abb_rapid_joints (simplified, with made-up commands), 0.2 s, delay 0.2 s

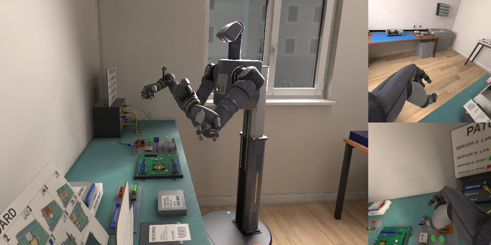R joints 14 23 8 133 41 -83 65, 511 -200 298, 35 74 -58, 91 -43 0, 17, tips 15 25 124, 15 69 125, 6 44 74, -10 40 66, -21 39 60. L joints 45 9 29 91 -72 -104 102, 461 610 286, 28 61 -74, 91 -42 -1, 17, tips 15 -24 124, 15 -70 125, 6 -43 74, -10 -40 66, -22 -39 59. Torso joints 789. Base. Camera 839 1470 577, -31 -92 -25, -95 32 1
T_ROB_R: MoveAbsJ [14.4,23.0,7.6,133.4,40.6,-83.5,65.0], v10, fine, tool0;
T_ROB_R: g_MoveTo 16.7;
T_ROB_R: Set_thumb [15.3,24.9,124.0];
T_ROB_R: Set_index [15.1,69.5,125.4];
T_ROB_R: Set_middle [6.5,43.9,73.9];
T_ROB_R: Set_ring [-9.8,40.1,66.1];
T_ROB_R: Set_little [-21.4,38.9,59.6];
T_ROB_L: MoveAbsJ [44.8,9.3,28.6,90.9,-72.0,-103.7,102.3], v10, fine, tool0;
T_ROB_L: g_MoveTo 17.0;
T_ROB_L: Set_thumb [15.0,-24.4,124.2];
T_ROB_L: Set_index [15.0,-69.7,125.4];
T_ROB_L: Set_middle [6.1,-43.1,74.1];
T_ROB_L: Set_ring [-9.7,-40.3,65.6];
T_ROB_L: Set_little [-21.6,-39.2,59.1];
Set_torso [788.9];
Set_base [0.0,0.0,0.0];

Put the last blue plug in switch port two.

T_ROB_R: MoveAbsJ [14.3,23.0,7.7,133.6,40.7,-83.5,65.0], v100, fine, tool0;
T_ROB_R: Set_thumb [15.4,25.0,124.0];
T_ROB_R: Set_index [15.1,69.3,125.0];
T_ROB_R: Set_middle [6.4,44.0,74.0];
T_ROB_R: Set_ring [-9.9,40.1,65.6];
T_ROB_R: Set_little [-20.8,38.8,59.0];
T_ROB_L: MoveAbsJ [44.8,9.2,28.6,91.0,-72.1,-103.8,102.3], v150, fine, tool0;
T_ROB_L: g_MoveTo 17.2;
T_ROB_L: Set_thumb [14.9,-23.8,124.1];
T_ROB_L: Set_index [14.8,-69.4,125.3];
T_ROB_L: Set_middle [5.7,-43.6,74.2];
T_ROB_L: Set_ring [-9.7,-40.3,65.7];
T_ROB_L: Set_little [-21.2,-39.4,58.4];
Set_base [2.1,0.1,4.6];
